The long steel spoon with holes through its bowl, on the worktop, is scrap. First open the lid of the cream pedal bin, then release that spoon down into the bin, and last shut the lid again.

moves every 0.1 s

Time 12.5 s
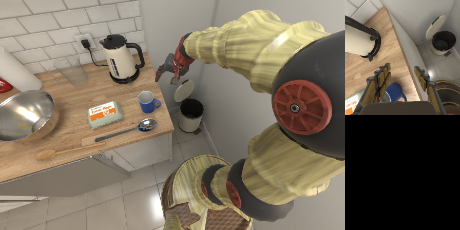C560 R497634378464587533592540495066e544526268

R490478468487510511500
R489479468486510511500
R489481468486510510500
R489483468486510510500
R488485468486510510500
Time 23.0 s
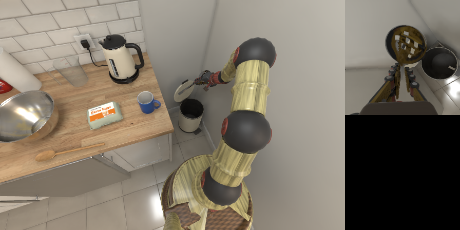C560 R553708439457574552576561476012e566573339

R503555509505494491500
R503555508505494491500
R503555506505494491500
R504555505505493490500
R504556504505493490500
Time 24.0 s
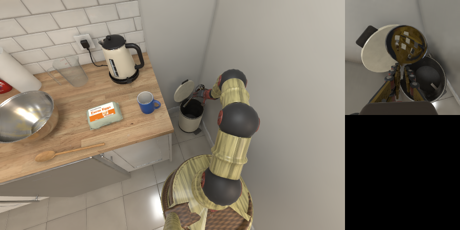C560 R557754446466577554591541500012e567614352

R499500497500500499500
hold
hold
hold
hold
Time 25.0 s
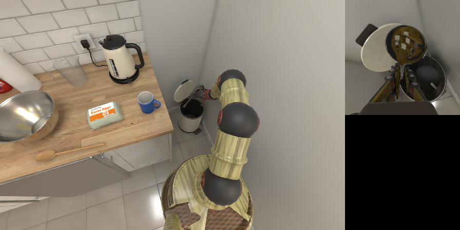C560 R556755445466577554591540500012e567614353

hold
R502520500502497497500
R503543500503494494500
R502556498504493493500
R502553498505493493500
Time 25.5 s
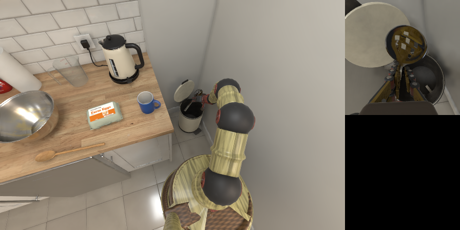C560 R557773446467578553594533509012e567629354

R501552496505493494500
R501551495505493494500
R501547495505494494500
R500541496505495495500
R500533498504496496500
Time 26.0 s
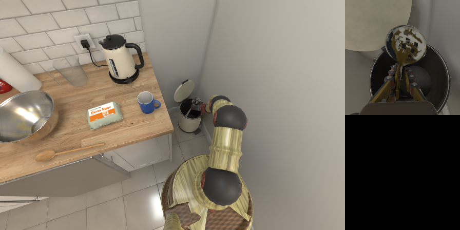C560 R558799445468577555595523522012e567656351

R500526498503496497540
R500514499502498498540
R500504498501499499540e499506504
R500497500501500499540e499499505
R500497499501500500540e499501502
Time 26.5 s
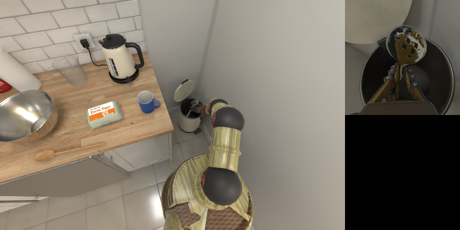C560 R558804445469577556595520526016e567663351

R499497499500500500540e498502501
R499498499500500500540e499503501
R499498499500500500540e499503501
R500499498500500500540e499503501
R500498499500500500536e499503501
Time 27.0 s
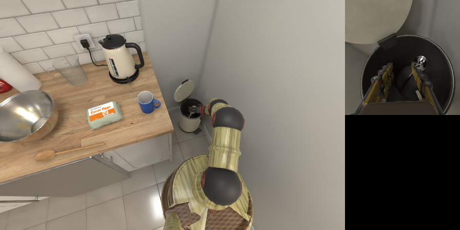C560 R558804445468577556595520526058e567663351

Re499503501
hold
hold
hold
hold
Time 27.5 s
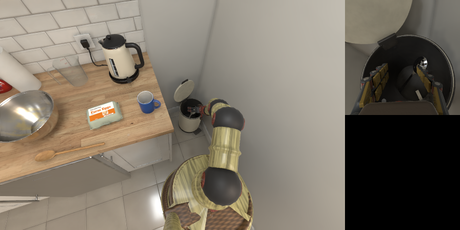C560 R558804445468577556594520526080e567663351

hold
hold
hold
hold
hold
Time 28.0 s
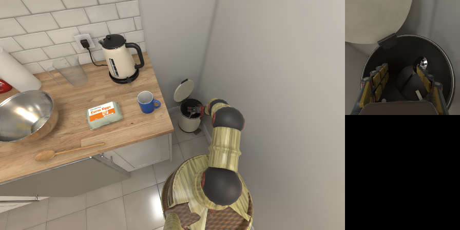C560 R558804445468577556594520526080e567664351

hold
hold
hold
hold
R499475501501505506486
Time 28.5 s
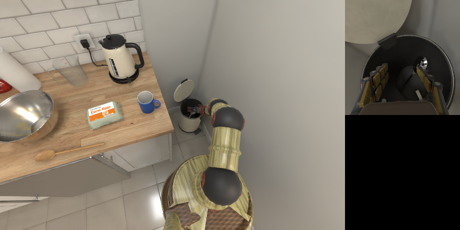C560 R558804444468576556594521525080e567663351

R498452503500510511500
R497440507500512514500
R494444508499511514500
R493446511498511514500
R492445514497512514500
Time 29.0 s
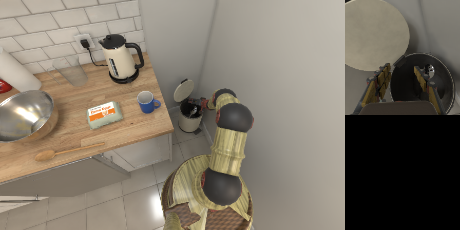C560 R555775449463569563590544504066e568642351

R491445514496512514500
R492445514496512514500
R492446514495513513500
R491448514495513513500
R488449514495513512500
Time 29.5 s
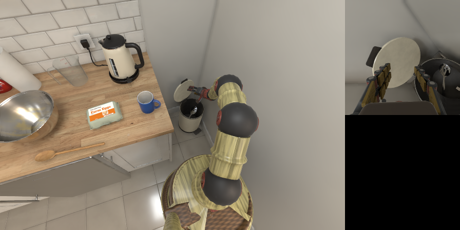C560 R551747456463565567574564479066e565620351

R486452513495513512500
R482458515494514511500
R478470516494514510500
R475487519494514508500
R475505518493514506500
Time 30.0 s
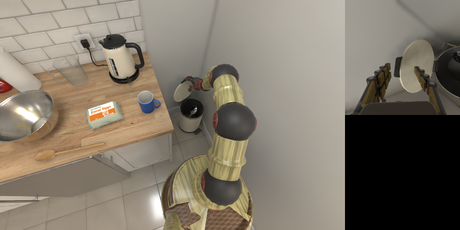C560 R540733465469566569552572454066e556607352

R480514517495512504500
R487517515497510502500
R497519505499507501500
R504518495501504501500
R514511482503502500500
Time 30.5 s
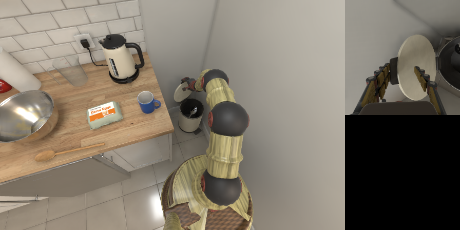C560 R537742469476567570542572445067e551616354

R521505473503501500500
R523505468502502500500
R524506468502502500500
R523507469502502499500
R524508468503502499500
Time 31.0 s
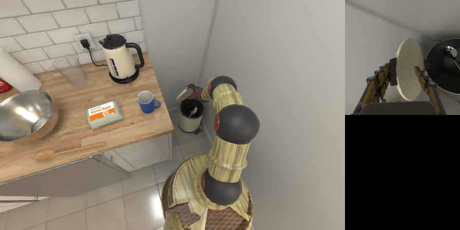C560 R549745453478563575540575448066e556615345

R525511467503501500500
R526514466503501500500
R526518466503502500500
R525522466503503500500
R523528469503503500500
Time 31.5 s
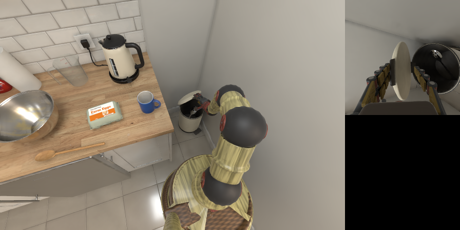C560 R563756436481559579538578451066e564621338

R521533472503502500500
R517538476504502501500e519533514
R514540480504502501500
R512543483503502500500
R510543484503502500500
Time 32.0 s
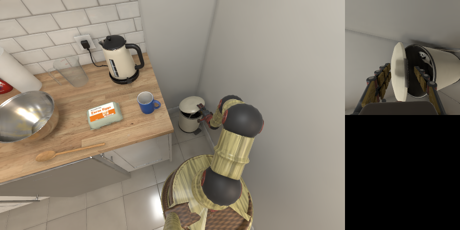C560 R571779425482554583535582455066e573640340

R508539486503503500500
R506534489503503500500
R505527492
R503522495502501500500
R501518498
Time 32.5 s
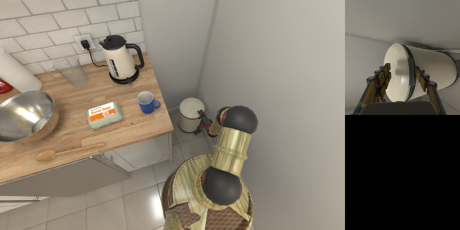C560 R573797421484550585534584457066e575661338

R499514499501501500500
R499506500
R499501499
hold
hold
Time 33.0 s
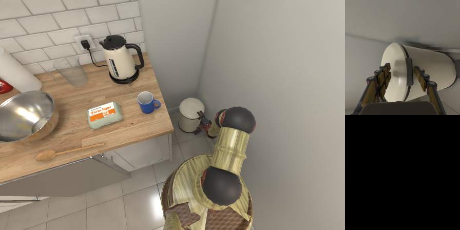C560 R573800421485549586533584458066e575666337

R502491487
R504482475500500500540
R505474473500500500540
R504468479500500500540
R502463488500500500540
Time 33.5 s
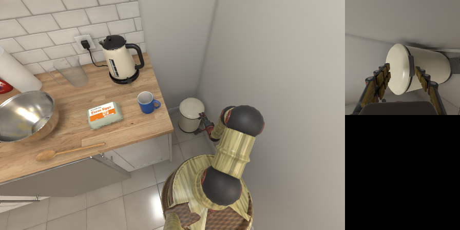C560 R575788410485550585533584457073e578654334

R501459494501500500540
R501456498501500500540
R501454498500500500540
R501451498500500500539
R500453497
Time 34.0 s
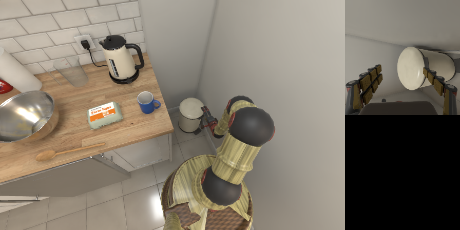C560 R576765408486550586533584457115e578631332

R500470499
R499489500
hold
hold
hold
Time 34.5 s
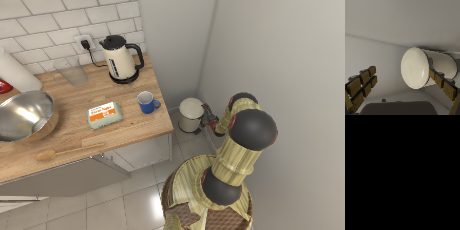C560 R575760409486550586533584457132e577624331

R500497498
hold
hold
hold
hold
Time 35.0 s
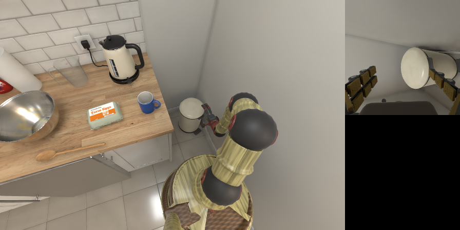C560 R576760408485549586533584457132e578624331

hold
hold
hold
hold
hold
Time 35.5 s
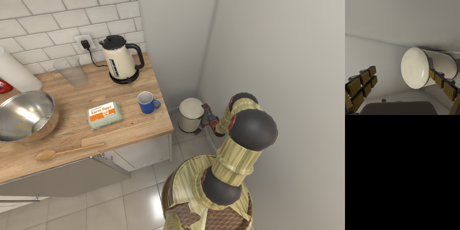C560 R576760408485549586533584457132e578624331

done
